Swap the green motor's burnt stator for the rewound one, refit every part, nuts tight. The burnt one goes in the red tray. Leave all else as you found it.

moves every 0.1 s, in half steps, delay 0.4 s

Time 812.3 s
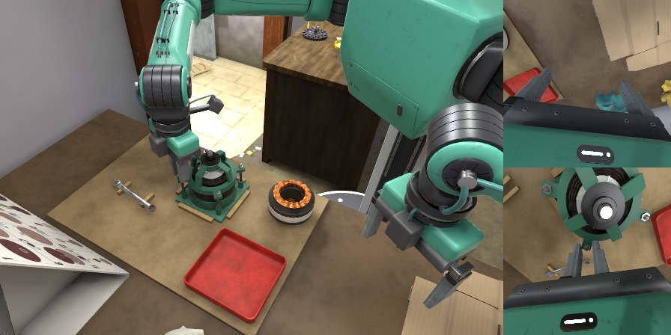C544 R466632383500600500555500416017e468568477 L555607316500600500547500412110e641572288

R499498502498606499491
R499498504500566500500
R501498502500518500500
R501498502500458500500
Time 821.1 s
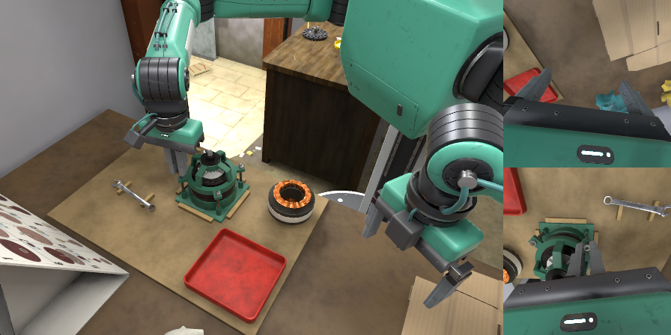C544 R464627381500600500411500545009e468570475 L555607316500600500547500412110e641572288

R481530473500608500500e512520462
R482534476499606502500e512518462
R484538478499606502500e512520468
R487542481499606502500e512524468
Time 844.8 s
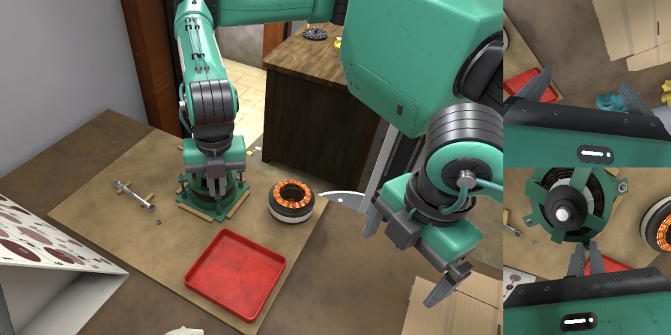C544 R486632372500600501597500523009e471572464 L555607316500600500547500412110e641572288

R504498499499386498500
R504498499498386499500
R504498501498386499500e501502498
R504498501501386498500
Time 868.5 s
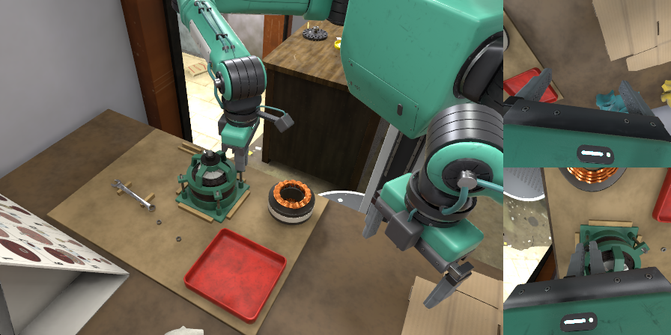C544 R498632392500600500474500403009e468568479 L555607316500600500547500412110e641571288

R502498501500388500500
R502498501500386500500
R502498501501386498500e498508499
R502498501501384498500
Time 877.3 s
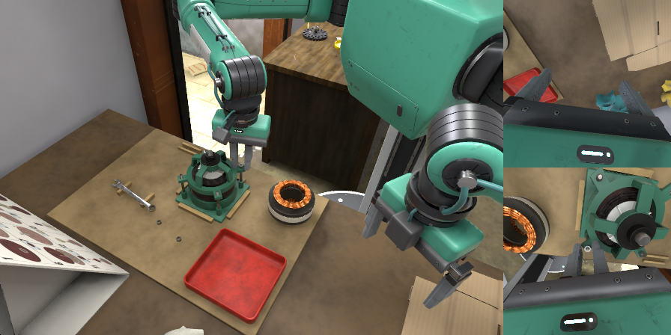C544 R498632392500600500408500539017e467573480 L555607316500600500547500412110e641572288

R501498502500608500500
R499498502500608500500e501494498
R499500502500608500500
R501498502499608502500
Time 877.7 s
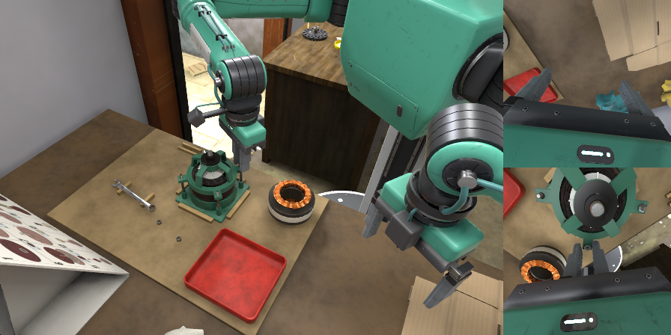C544 R498632392500600500457500590017e467572480 L555607316500600500547500412110e641572288

R501498502499608502500
R501498502500608500500e501494498
R501500502500608500500
R501498502500608500500
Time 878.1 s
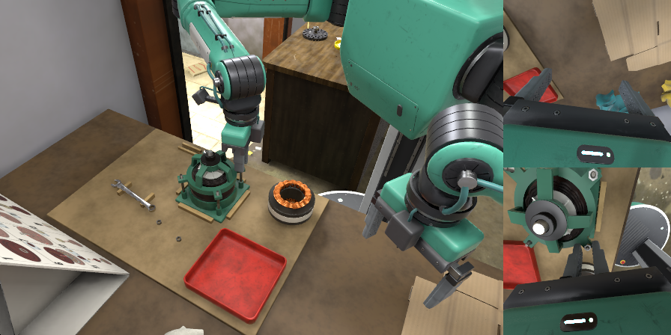C544 R498632391500600500537500593017e467571480 L555607316500600500547500412110e641572288

R501500504500608500500e500500500
R501498504499608502500
R501498502499606502500
R501498502500606500500e501496498
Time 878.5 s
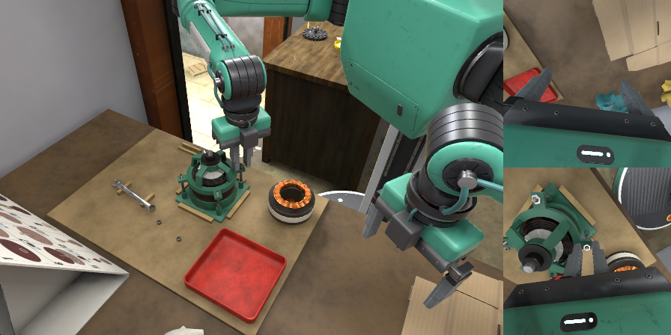C544 R498632391500600500597500526017e467571480 L555607316500600500547500412110e641571288

R501498502500602500491
R501498502500566500500
R501498502498516499500
R502498501498458499500
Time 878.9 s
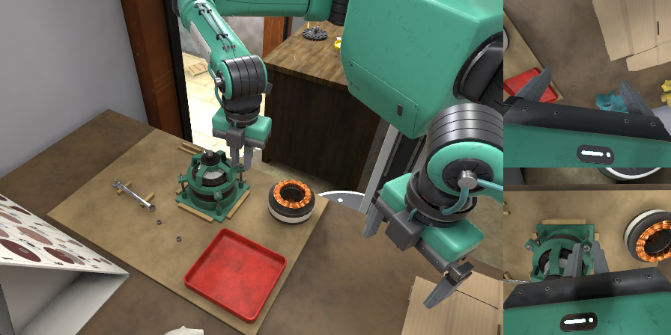C544 R498632392500600500585500447017e467570480 L555607316500600500547500412110e641571288

R502498501500412500500e501500496
R502498501500392500500
R502498501500386500500
R502498501499386498500e500502500
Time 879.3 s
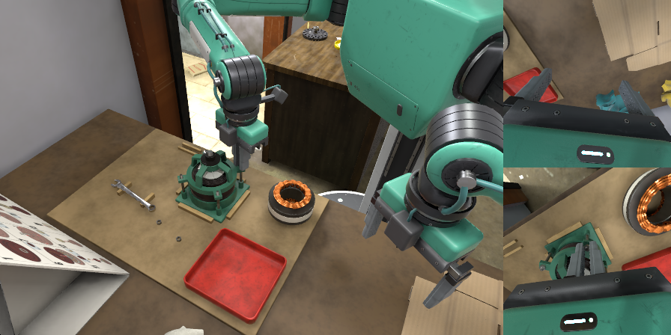C544 R498632392500600500576500435009e467570480 L555607316500600500547500412110e641571288

R502498501499386498500
R502498501500386500500
R502498501500388500500
R502498501498386499500e500502500
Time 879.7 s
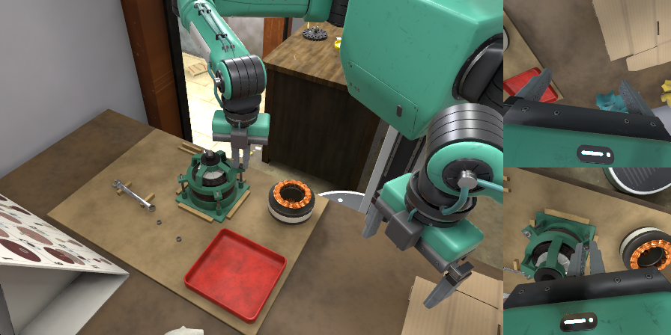C544 R498632392500600500599500511009e467570480 L555607316500600500547500412110e641572288

R502498501498386499500
R502498501500388500500
R502498501501388498500e499506498
R504498501499388498500 Le498494499
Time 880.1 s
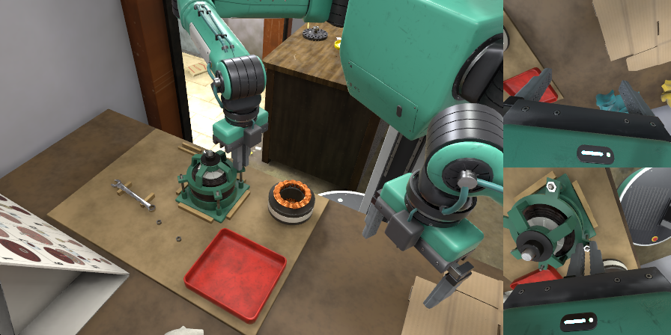C544 R498632392500600500557500582009e467571480 L555607316500600500547500412110e641572288

R504498501498388499500e499506502
R502498501500388500500
R502498501501388498500e501498498
R502498501499388498500
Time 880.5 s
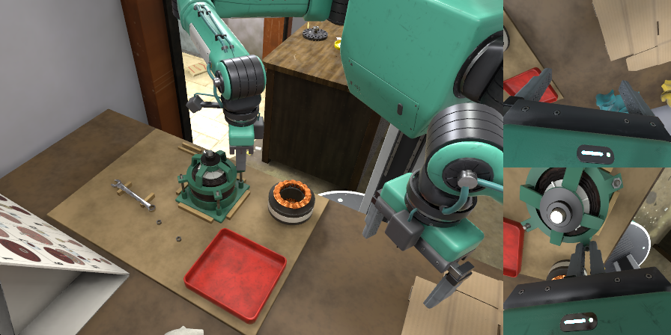C544 R498632392500600500476500597009e467572480 L555607316500600500547500412110e641571288

R502498501498396499500
R501496502498436499500
R501494502500478500500
R501494502
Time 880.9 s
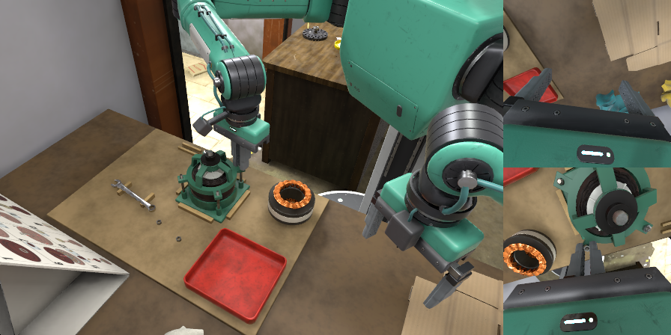C544 R498632392500600500411500545009e467572480 L555607316500600500547500412110e641572288

hold
hold
R506488494498512499500
R510478480498528499500
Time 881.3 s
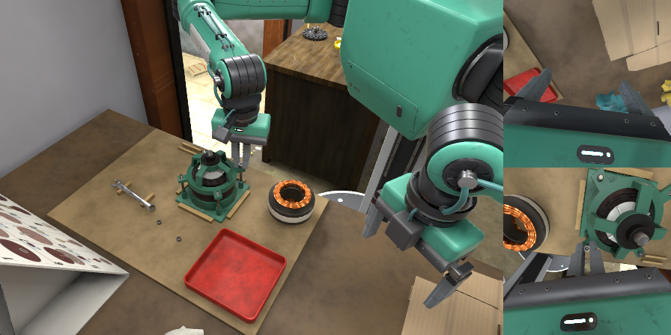C544 R498631392500600500402500518009e467573480 L555607316500600500547500412110e641572288

R512472445498556499500e512482447
R504478418500584500500e519482424
R479490410499602502500e524492422 Le496500499
R453504413499610502500e526500428
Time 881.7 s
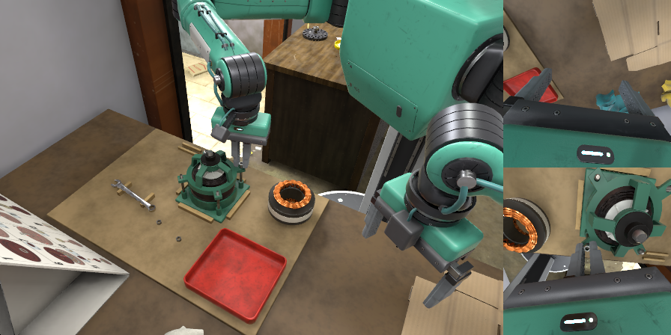C544 R498629390500600500404500528009e468572478 L554607317500600500547500412110e641572288

R432512423498612499500e523508438
R422518434498612501500e521516446
R415532449499612502500e520520456
R412544461499612502500e519526458
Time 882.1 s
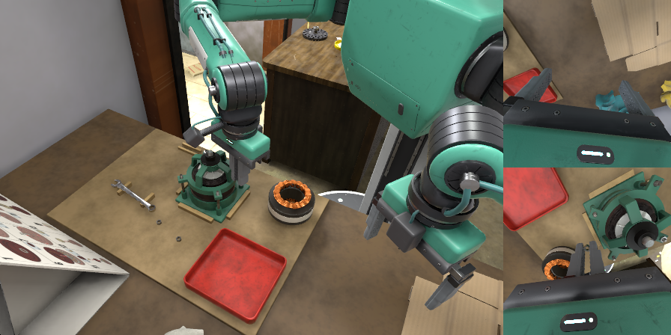C544 R494627370500600501448500585009e473569461 L555608316500600500547500412110e641572288

R412552480499610502500e512536474
R416562500499610502500e507536485
R434560518499594502500
R453552525499576502500
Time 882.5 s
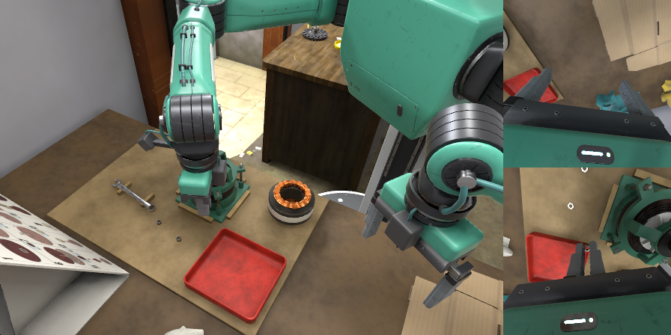C544 R476634358501600501530499595009e477573451 L555607316500600500547500412110e641572288

R475538522499546502500
R490526514499520502500
hold
R501502502500500500509
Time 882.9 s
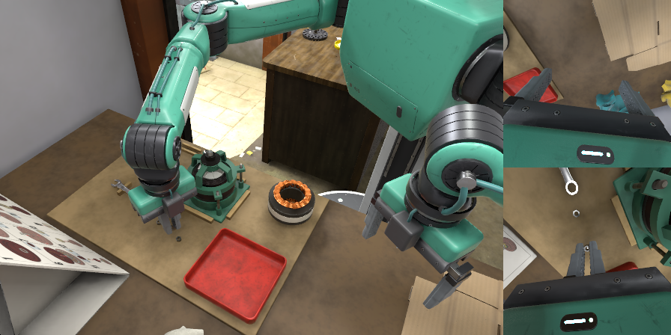C544 R461647359501600500586499552009e477580451 L555607316500600500547500412110e641572288

hold
hold
hold
hold
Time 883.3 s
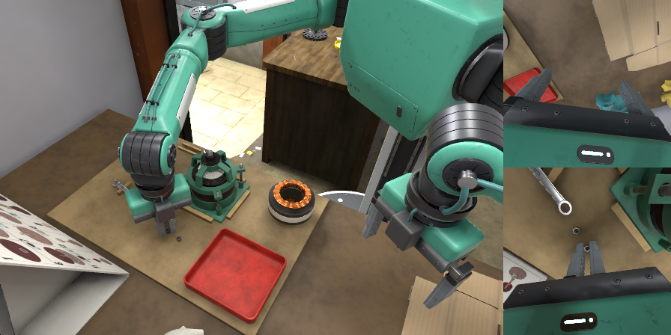C544 R460650361500600500590500544009e476582452 L555607316500600500547500412110e641572288

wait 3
R494486505500510500500
R486472512499524502500
R475462528498548501500
R467458546498572499500e481476534
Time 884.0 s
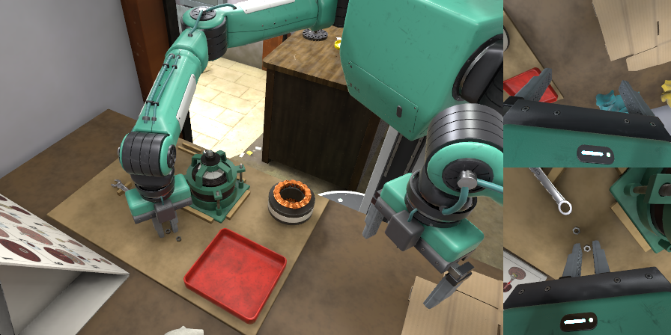C544 R460650361500600500590500544018e476582452 L555607316500600500547500412110e641572288

R472456565500590500500e476472551
R483456576500596500500e474472565
R498460581500598500500e476478580
R512460583500600500500e479472582
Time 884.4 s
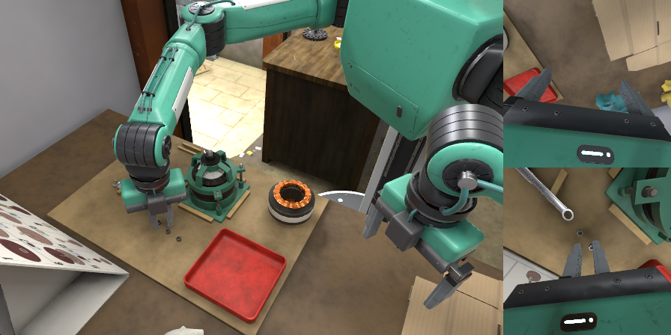C544 R456644365500600500598500518018e474578458 L555607316500600500547500412110e641571288

R525466583501600498500
R534468579501600498500
R546472577500600500500e492480573
R556474569500600500500e496480568
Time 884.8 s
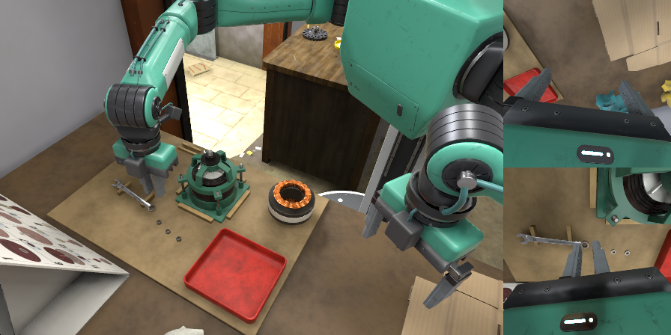C544 R453635381499600500585500448018e468572476 L555607316500600500547500412110e641571288

R567478556501598498500e499480550
R574484539501594498500e501482530
R566490518501578498500
R551494503501558498500
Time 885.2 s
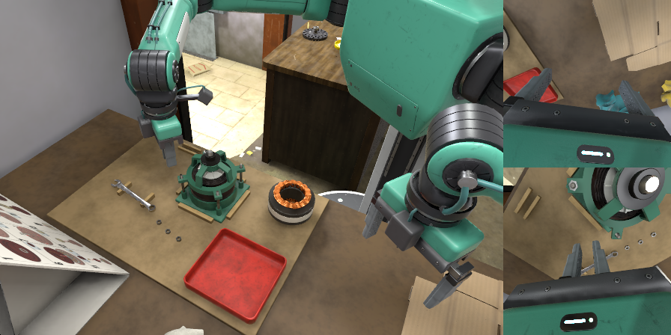C544 R460630396499600499534500406018e466568489 L555607316500600500547500412110e641572288

R528496498500532500500
R511500499
R501500502
hold
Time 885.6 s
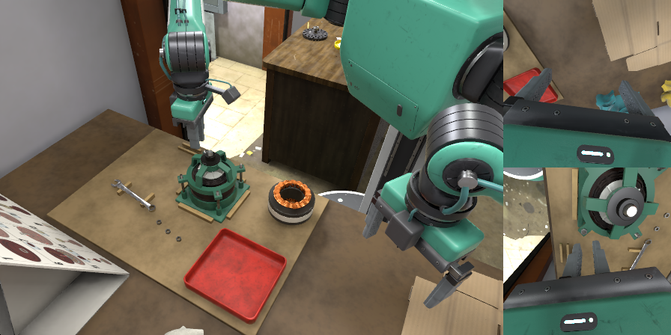C544 R474626404500600499467499406018e466564498 L555607316500600500547500412110e641572288

hold
hold
R500514500
R500528500
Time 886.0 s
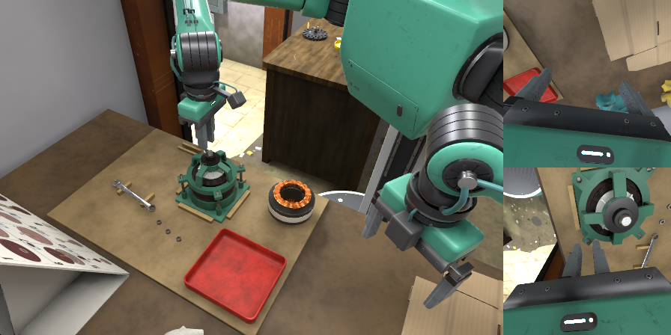C544 R478626404500600500454499411018e467564497 L555607316500600500547500412110e641572288

R499528502
R501520502
R501510502
R501500502500500500500
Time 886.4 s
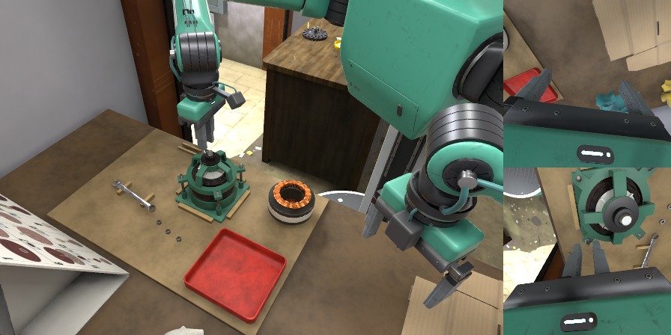C544 R478628403500600500454500411018e466566496 L555607316500600500547500412110e641572288

hold
R501498502500500500490
hold
hold
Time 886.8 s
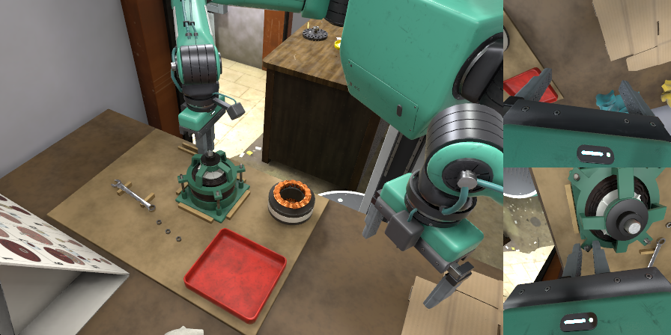C544 R477632403500600500454500411018e466567496 L555607316500600500547500412110e641572288

hold
hold
R501500502500500500497
hold
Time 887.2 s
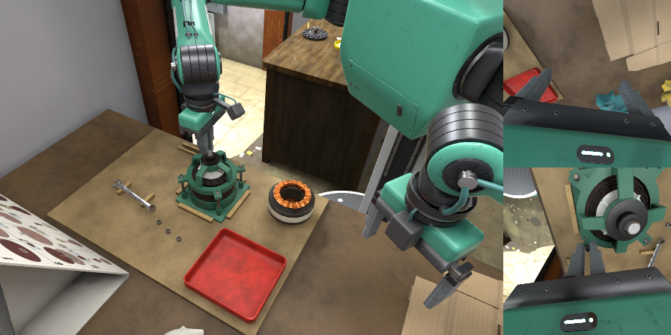C544 R477632403500600500454500411009e466567496 L555607316500600500547500412110e641572288

hold
R501498502500452500500e500496500
R499498502500404500500
R499498502500390500500
R499498502500388500500e499510496
R499498502500388500500
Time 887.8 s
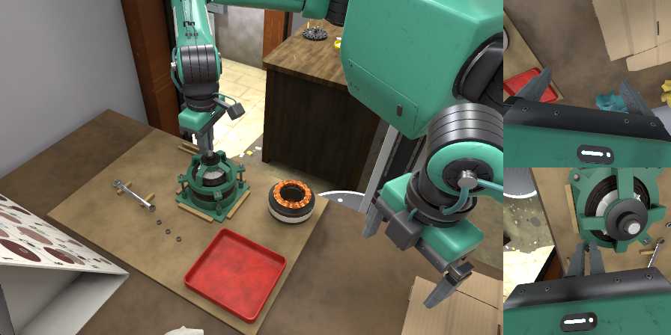C544 R477632403500600500468500405009e466567496 L555607316500600500547500412110e641571288

R499498502500388500500e500502500
R499498502500388500500
R500498500500386500500
R500498500498388499500e499506496
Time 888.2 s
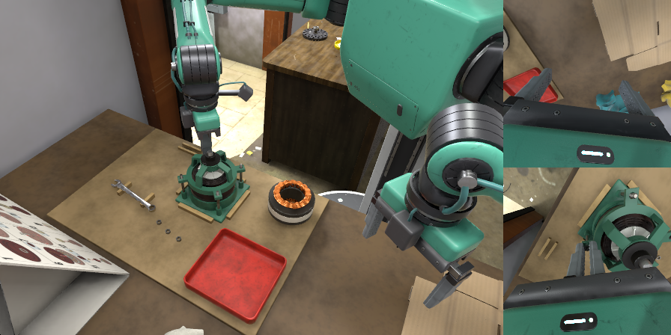C544 R477632403500600500550500413009e466569496 L555607316500600500547500412110e641571288

R500500500498388499500
R502500501500388500500e500500500
R502498501500388500500
R502498501500386500500
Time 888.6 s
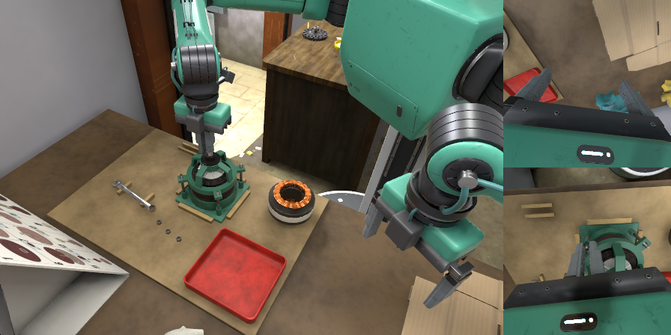C544 R477632404500600500598500481009e466569496 L555607316500600500547500412110e641571288

R502498501498386499500e499508496
R502498501498388499500
R502498501498388499500e500502500
R502498501501388498500
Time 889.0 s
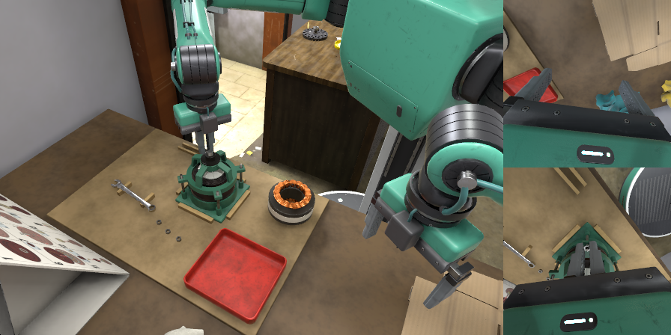C544 R477632403500600500578500563009e466570496 L555607316500600500547500412110e641572288

R502498501500388500500
R502498501498386499500e500502500
R502498501498388499500
R502498501500388500500
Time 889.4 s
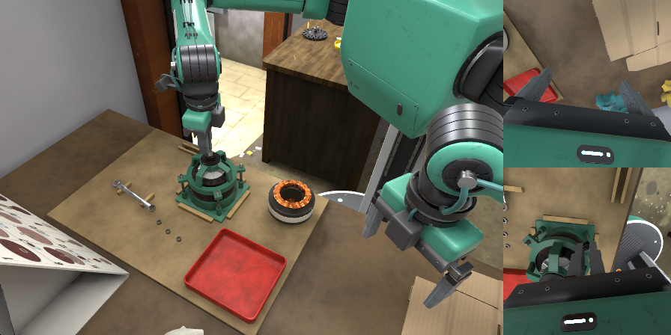C544 R477632403500600500504500600009e466571496 L555607316500600500547500412110e641571288

R501498502500388500500e500504500
R501498502501388498500
R501498502501396498500
R501498502498436499500e499500502
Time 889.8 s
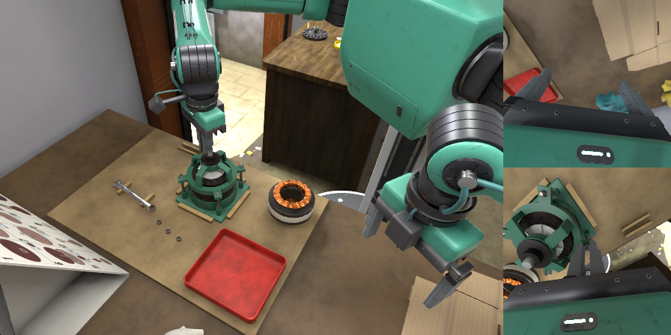C544 R477632403500600500426500568009e466572496 L555607316500600500547500412110e641572288

R501500502498478499500
R501500502500496500500
hold
R501500502500502500508
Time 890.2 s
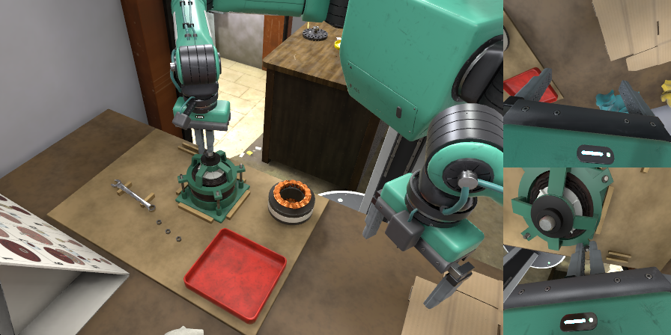C544 R477632403500600500400500504009e466572496 L555607316500600500547500412110e641572288

R501500502500506500500
R501500502500518500500
R499498502500556500500
R499498502499594502500
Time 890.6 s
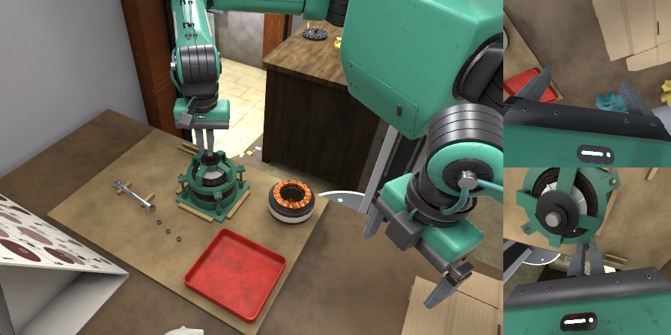C544 R477632403500600500400500502009e466572496 L555607316500600500547500412110e641572288

R501498502499610502500e500494500
R501498502500612500500
R501498502500612500500
R501498502500612500500e500496500
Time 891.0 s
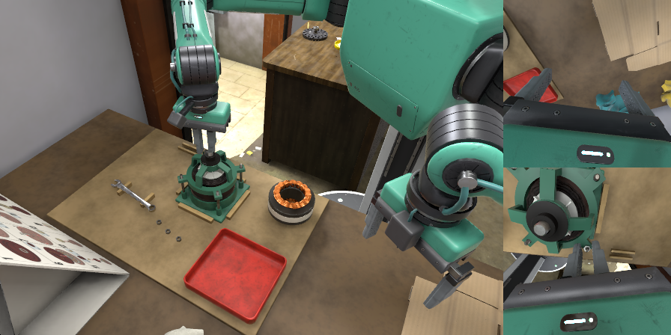C544 R477632403500600500409500542017e466572496 L555607316500600500547500412110e641572288

R501498504499612502500
R501498502499614502500
R501500502500612500500
R499498502500612500500e500494500
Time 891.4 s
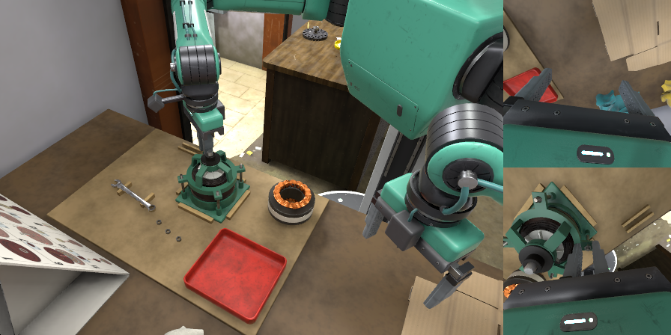C544 R477632403500600500462500593017e466572496 L555607316500600500547500412110e641572288

R501498502500614500500
R501498502500612500500
R501500502500612500500e500496500
R501498502500612500500
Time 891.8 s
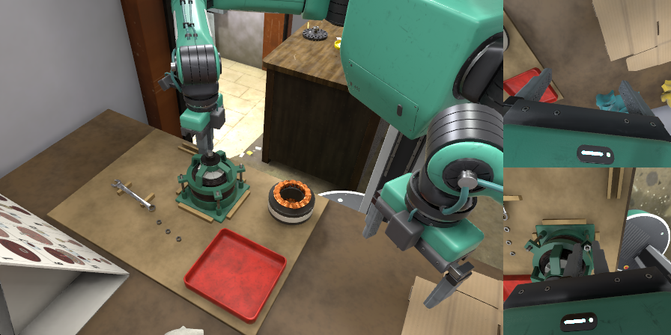C544 R477632403500600500555500584017e466571496 L555607316500600500547500412110e641571288

R501498502502614501500
R501498502500612500500e501496498
R501498502499612502500
R501498504500612500500
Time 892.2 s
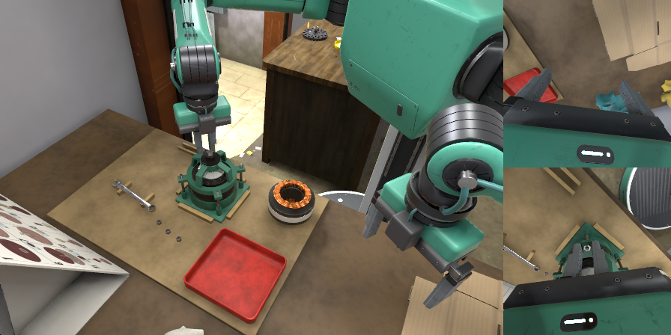C544 R477632403500600500599500513017e466570496 L555607316500600500547500412110e641571288

R501498502500614500500e500494500
R499498502500612500500
R501498502500612500500
R501500502500614500500e501494498
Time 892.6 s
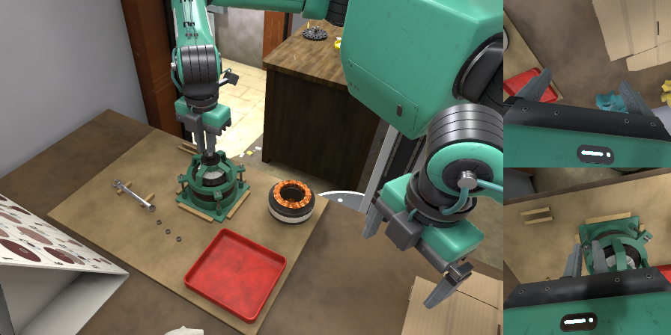C544 R477632403500600500574500433017e466569496 L555607316500600500547500412110e641572288

R501500502499612502500
R501498502499604502491
R501498502500568500500
R499498502500518500500
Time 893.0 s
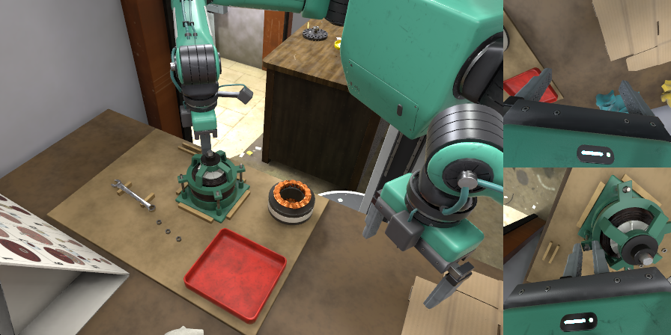C544 R477632403500600500508500400017e466568496 L555607316500600500547500412110e641571288

R499498502500458500500
R499498502498408499500e500502500
R499498502498388499500
R499498502500384500500
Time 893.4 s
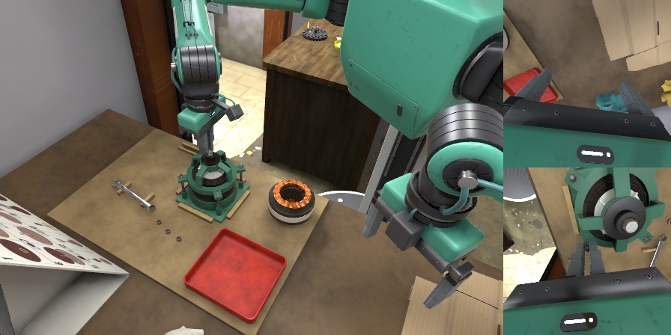C544 R478632403500600500450500413009e466567496 L555607316500600500547500412110e641571288

R499498502500384500500e499506496
R499498502500384500500
R499498502498386499500
R500498500498386499500e500502500
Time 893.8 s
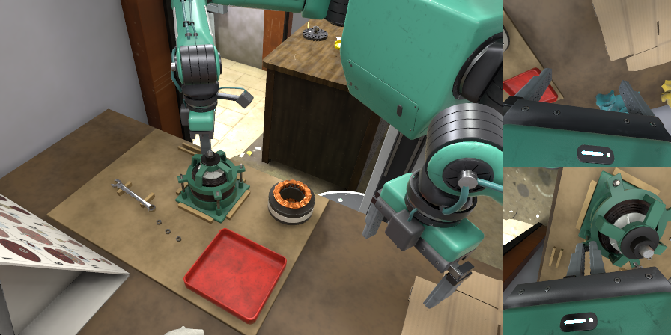C544 R478632403500600500524500403009e466568496 L555607316500600500547500412110e641572288

R500498500500386500500
R500498500500386500500
R500498500498386499500e499504502
R500498500498384499500
